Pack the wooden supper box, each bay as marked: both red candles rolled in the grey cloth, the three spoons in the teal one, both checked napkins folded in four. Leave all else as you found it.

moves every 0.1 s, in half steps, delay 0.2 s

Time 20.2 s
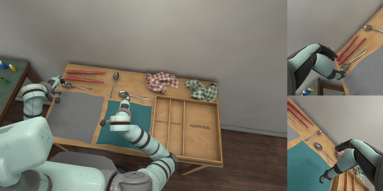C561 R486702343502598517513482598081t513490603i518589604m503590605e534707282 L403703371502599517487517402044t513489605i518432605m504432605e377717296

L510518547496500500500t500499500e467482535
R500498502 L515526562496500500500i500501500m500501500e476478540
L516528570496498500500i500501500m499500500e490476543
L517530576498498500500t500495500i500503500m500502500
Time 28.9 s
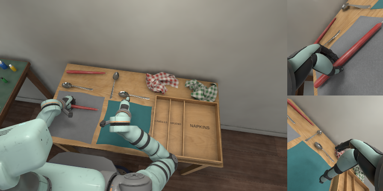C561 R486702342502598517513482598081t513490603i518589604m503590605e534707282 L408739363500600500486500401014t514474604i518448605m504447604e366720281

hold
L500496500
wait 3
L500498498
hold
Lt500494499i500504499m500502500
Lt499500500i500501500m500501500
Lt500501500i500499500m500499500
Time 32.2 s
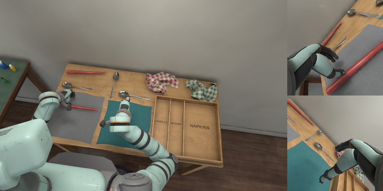C561 R486702342502598517513482598081t513490603i518589604m503590605e534707282 L408729370500600501487501401033t513484604i518438605m503438605e371718290

L504492585506494499500
L504492593506494501500
L506492595506494501500e508458573
L506492595506494499500e508454571
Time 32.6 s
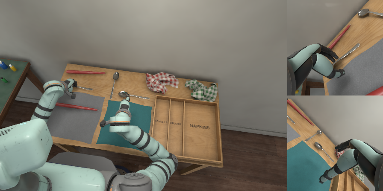C561 R486702342502598518513482598081t513490603i518589604m503590605e534707282 L410728389500600504492504400033t513484604i518438605m503438605e373712304

L504494591508494499500e512454565
L505494583508494501500e517454558
L504494569508494501500e518458550
L503496556506494499500
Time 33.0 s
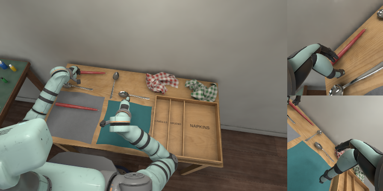C561 R486702342502598517513482598081t513490603i518589604m503590605e534707282 L411728407500600507496507400033t513484604i518438605m503438605e375705316

L502506542502496498500
L501518530498498500500
L500524522496500500500
L501524516496500500500
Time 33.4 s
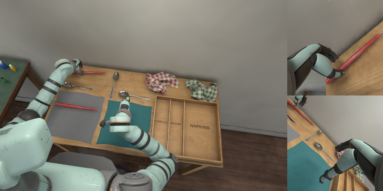C561 R486702342502598518513482598081t513490603i518589604m503590605e534707282 L412730420500600508500508400033t513484604i518438605m503438605e380695326

L501512508498500500500
hold
L498496498
L498498498500500500500
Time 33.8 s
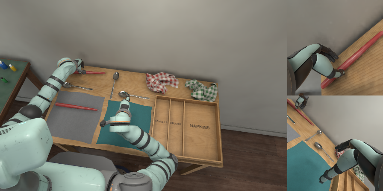C561 R486702342502598517513482598081t513490603i518589604m503590605e534707282 L412734423500600505500505400033t513484604i518438605m503438605e382692328

hold
hold
L500500498498500500500
L500506498
L500510498498500500500
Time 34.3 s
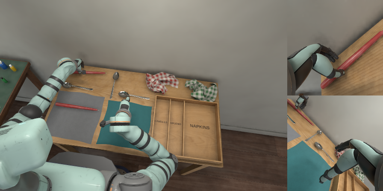C561 R486702342502598517513482598081t513490603i518589604m503590605e534707282 L412734423500600505499505400033t513484604i518438605m503438605e382691329

L498514498496500500500
L498514498496500500500
L500512498
L500508498498500502500
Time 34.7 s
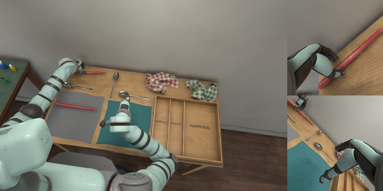C561 R486702342502598517513482598081t513490603i518589604m503590605e534707282 L412737423500600502499502400033t513484604i518438605m503438605e384690330

L498506498496500500500
hold
hold
hold
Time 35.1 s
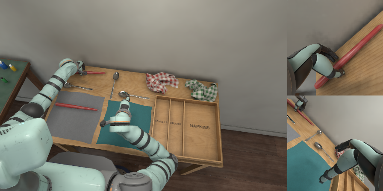C561 R486702342502598517513482598081t513490603i518589604m503590605e534707282 L412740423500600500499500400033t513484604i518438605m503438605e384689330

hold
hold
L500496496
hold
L498498496
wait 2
Lt500497500i500503500m500502500
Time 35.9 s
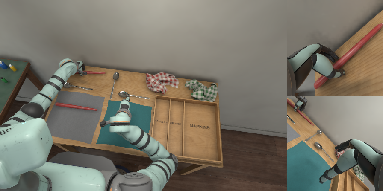C561 R486702342502598517513482598081t513490603i518589604m503590605e534707282 L412740422500600500499500400033t513484604i518438605m503438605e384690330

Lt500495500i500505500m500504500
Lt500495500m500504500
Lt500499500i500501500m500500501
Lt500494499i499503499m500501500
Lt500499500i500501500
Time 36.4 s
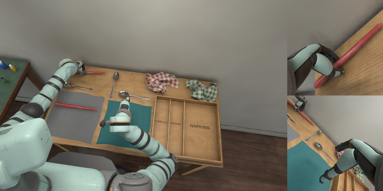C561 R486702342502598517513482598081t513490603i518589604m503590605e534707282 L412740422500600500499500400026t513480604i518442605m504441605e384690330

Lt500495499i500504499m500502499
Lt500491498i500506499m500504499
hold
Lt501491498i499506499m500504500
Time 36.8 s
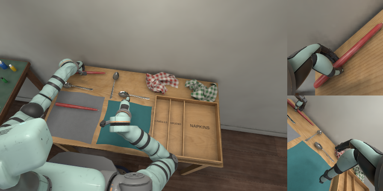C561 R486702342502598517513482598081t513490603i518589604m503590605e534707282 L412740422500600500499500400018t513475604i518446604m504443605e384690330

Li499507498m500503499
Lt501491498i500508498m500504499
Li500509498
Lt501490497i500508498
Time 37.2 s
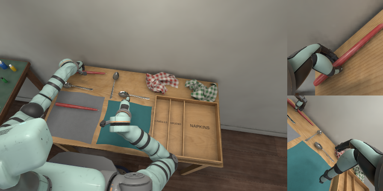C561 R486702342502598517513482598081t513490603i518589604m503590605e534707282 L412740422500600500499500400015t513473604i517447605m503445604e384690330

Li499508498
Lt501489497m500504500
hold
hold
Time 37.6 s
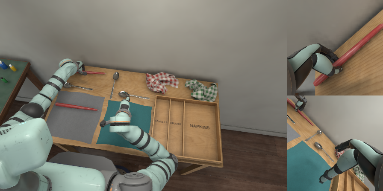C561 R486702342502598517513482598081t513490603i518589604m503590605e534707282 L412740422500600500499500400014t513473604i517447605m503446604e384690330

hold
L500484496
L499472494
L499464490
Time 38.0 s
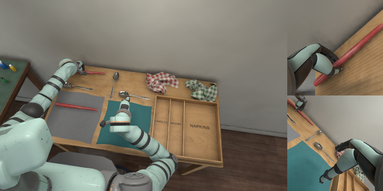C561 R486702342502598517513482598081t513490603i518589604m503590605e534707282 L412739422500600500499500400014t512473604i517447605m503446605e384690330

L499460488
L499464488
L499470486
L498478476506502501500
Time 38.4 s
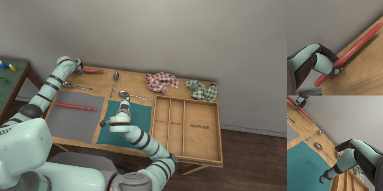C561 R486702342502598517513482598081t513490603i518589604m503590605e534707282 L412732420501600500499500400014t512473604i517447605m503446605e382692329

L498484460512504501500
L497488442514504499500
L497490423516504499500
L494490409516504499500e463558424
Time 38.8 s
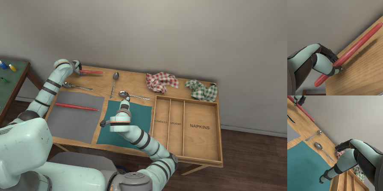C561 R486702342502598517513482598081t513490603i518589604m503590605e534707282 L411728412501600508497508400014t512473604i517447605m503446605e378701320

L493492401514504499500e463554418
L493494395512504499500e468548411
L493496395514504499500e470540407
L493496399514504499500e470532407
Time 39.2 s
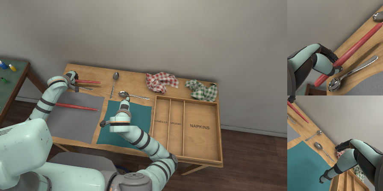C561 R486702342502598517513482598081t513490603i518589604m503590605e534707282 L410727395501598519495519402014t512473604i517447605m503446605e371710307

L494496405514504499500e470524411
L495498417514504499500e471516419
L494500429512504499500e472508429
L495504443510502499500e475502440
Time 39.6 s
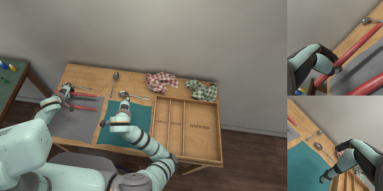C561 R486702342502598517513482598081t513490603i518589604m503590605e534707282 L408726374503595530492530405014t512473604i517447605m503446605e364718286

L498510454508502499500e479498448
L498516460508502501500e480498452
L497520464508502499500e482496456
L497518470506502499500e483496462
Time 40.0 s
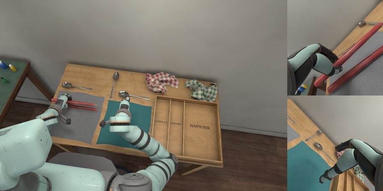C561 R485702342502598517513482598081t513490603i518589604m503590605e534707282 L407728362504593537491537408014t512473604i517447605m503446605e358719271

L498514478506502501500e489496471
L499508488504500500500t502490497i500509497m500504498e493498483
hold
hold
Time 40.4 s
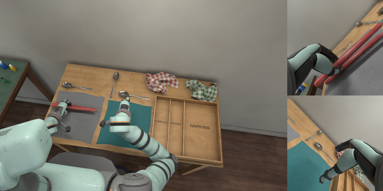C561 R485702342502598517513482598081t513490603i518589604m503590605e534707282 L407732356505591542490542410014t513474604i517447605m503446605e355718262

hold
hold
L500500498
L500506498
L500512498
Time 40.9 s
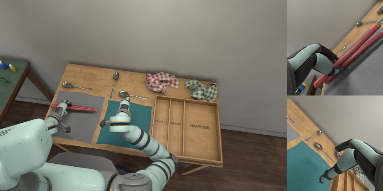C561 R486702342502598517513482598081t513490603i518589604m503590605e534707282 L407732357504591542490542410014t513474604i517448605m503447605e355718262

L500512500
L500512500
L500514500
L500510500
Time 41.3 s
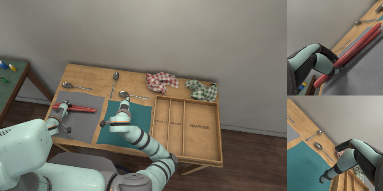C561 R486702342502598517513482598081t513490603i518589604m503590605e534707282 L407735357504591542490542410014t513474604i517448605m503447605e355718262

L500506498
L500502498
hold
hold
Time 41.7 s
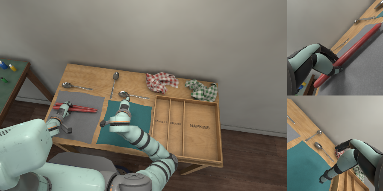C561 R486702342502598517513482598081t513490603i518589604m503590605e534707282 L407738357505591542490542410014t513474604i517448605m503447605e355718261

Lt500489497i500508498
hold
L500498500
hold
hold
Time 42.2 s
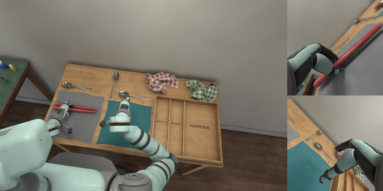C561 R486702342502598517513482598081t513490603i518589604m503590605e534707282 L407738357504591542490542410014t513474604i518448605m503447605e355718261

hold
hold
Lt501491498i500505498m500502499
Lt500497499i500502499m500501499
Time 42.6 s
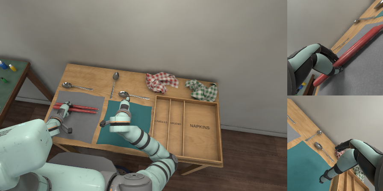C561 R486702342502598517513482598081t513490603i518589604m503590605e534707282 L407738357504591542490542410014t513474604i518448605m503447605e355718261

Lt500501500i500499500m500499500
L500498500t500501500i500499500m500499500
Lt500501500i500498500m500498500
Lt500502500i500497500m500497500
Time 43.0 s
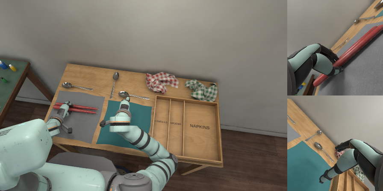C561 R486702342502598517513482598081t513490603i518589604m503590605e534707282 L407738357504591542490542410017t512476604i518447605m503446605e355718262

hold
Lm500499500
hold
Li500499500
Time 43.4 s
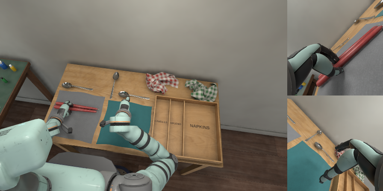C561 R486702342502598517513482598081t513490603i518589604m503590605e534707282 L407738357504591542490542410021t512478604i518444605m503443605e355718262

Li500499500m500499500
Li500499500
Li500499500
hold
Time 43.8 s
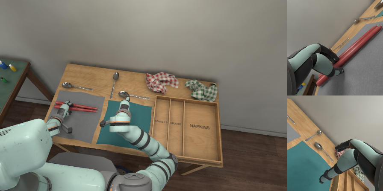C561 R486702342502598517513482598081t513490603i518589604m503590605e534707282 L407738357504591542490542410022t512478604i518443605m503443605e355718262

hold
Lt500501500
hold
L500494498i500499500
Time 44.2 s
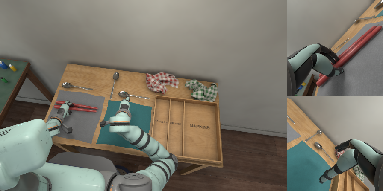C561 R486702342502598517513482598081t513490603i518589604m503590605e534707282 L407738357504591542490542410023t512478604i518443605m503442605e355718262

L500488496
L498482498t501501500m500499500
L498478498
L500476498t500501500i500499500
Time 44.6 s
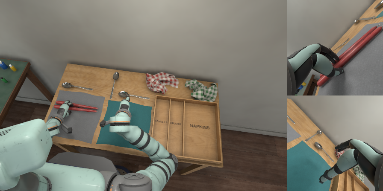C561 R486702342502598517513482598081t513490603i518589604m503590605e534707282 L407737357504591542490542410024t512479604i518442605m503442605e355718262

L500474498t500501500
L500476498t500501500m500499500
L500482498t500501500
L498488498
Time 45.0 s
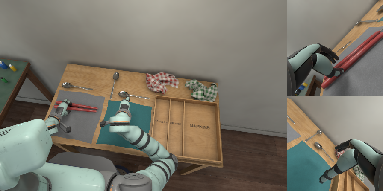C561 R486702342502598517513482598081t513490603i518589604m503590605e534707282 L407732357504591542490542410026t513480604i518441605m503441605e355718263

hold
L500496498
hold
hold
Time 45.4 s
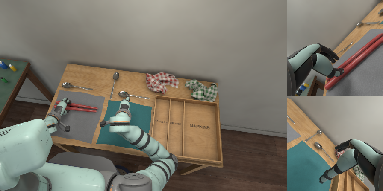C561 R486702342502598517513482598081t513490603i518589604m503590605e534707282 L407730357504591542490542410027t513481604i518441605m503440605e355718263

R481504506498500500500t500501500 L495496506494500499500t500501500i500499500
R462512519496500500500t500507502i500495501m500497500 L489494515490500501500m500499500
R449516528496500502500t500502501i500498501m500498500 L484492521488502501500e490496539
R441518531496500502500t500505501i500494501m500493500 L484490523486502501500e490494541
R431522534496500502500t500505500i500494500m500495500 L482490524486500501500e494494542
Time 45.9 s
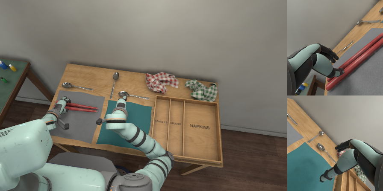C561 R479705346502599515513485598081t513493604i518586605m503588605e528708287 L405730360504593536489536407028t512481604i518440605m503440605e354718268

R427524536496500502500t500508500i500492500m500493500 L480490526488500503500t500501500i500499500e496494542
R424526537496500502500t500509500i500496500m500495500 L479490528488500503500
R424526541496498502500t500508499i500496500m500493500e452480546 L481488530486500501500
R426526542496498502500t500505499i500495500e456476544 L481490530486502501500
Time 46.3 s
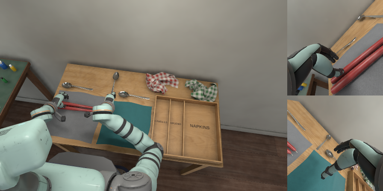C561 R463711355502599511513489599065t513501606i518578605m503581605e516707296 L400728366503597526489526404029t512482604i518439605m503440605e354717277

R430528538496500502500t500502499i500493500m500493500e454476538 L481490530488502503500m500499500
R437528534496500502500t500504500i500496500e459476534 L483490529488500503500
R445528533t500506500i500494500m500493500 L486492525488500501500t500501500
R459526530498500502500t500505500 L488494521488500501500
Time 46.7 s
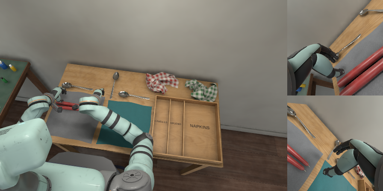C561 R449718363502600507513493599055t513506605i518573605m504574605e508703303 L397727372502599517488517402030t512482604i518439605m503439605e353715284

R470524523496500504500t500504500i500496500m500495500 L492494519488500503500
R480524520496498504500t500504500i500495500m500495500 L497500516490500501500
R488526517t500504500i500495500m500495500 L499506514492500501500
R493528513498500502500t500504500i500495500m500495500 L499514512494500501500
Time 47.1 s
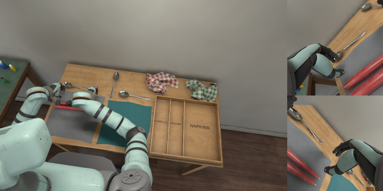C561 R440724370501600503513497599044t513511605i518568605m504568605e500698308 L394727377501600507487507401031t512483604i518439605m503439605e354713292

R493524513t500504500m500498500 L499520510496500502500
R495520512498500502500t501513498i500491498m500495499 L499518510496500500500
R497516506t500501500i500498500m500499500 L499512506496500500500
R500506502t500499500i500501500 L502504502496500502500
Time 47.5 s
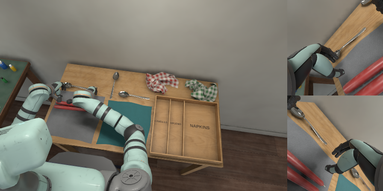C561 R437731374500600501513499599031t513518604i518561605m504562605e498696310 L393732380501600502487502401031t512483604i518439605m503439605e355712296

L502500498
R502496498500500500500
hold
hold
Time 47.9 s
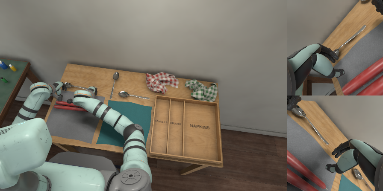C561 R437732374500600500513500599032t513517604i518562605m504562605e497696310 L393733380500600500487500401031t512483604i518439605m503439605e355711296

R502498498
L502496498
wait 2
R502500498 L502500498
R502506498 L502506498
R502510498 L502510500
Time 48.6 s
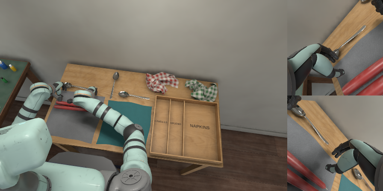C561 R437733374500600500513500599032t513517604i518562605m504562605e497696310 L394733381500600500487500401031t512483604i518439605m503439605e355712296

R500512498 L502512500
R500514498 L502514498
R502516498 L502514498
R502514500e502494504 L502512500
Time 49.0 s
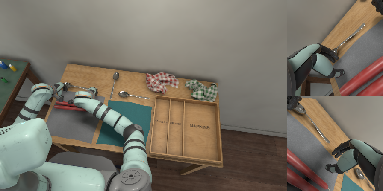C561 R437736374500600500513500599032t513517604i518562605m504562605e497697310 L394736381500600500487500401031t512483604i518439605m503439605e355712296

R502512500 L502512500
R502510498 L500510500
R502506498 L500506498
L502500498
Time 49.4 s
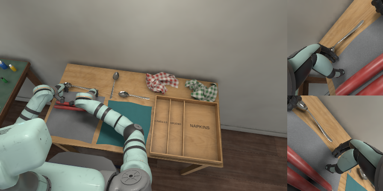C561 R437740375500600500513500599032t513517604i518562605m504562605e497696310 L394740381500600499487499401031t512483604i518439605m503439605e356712295

R500500498 Li500499500
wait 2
R502500496t500502500i500498500m500498500 L500498498t500498500i500502500m501502500
Rt501508499i500495500 L500498496t501492499i500504500
R501500494t501519495i500488497m500494498 Lt502481496i499511498m500505499
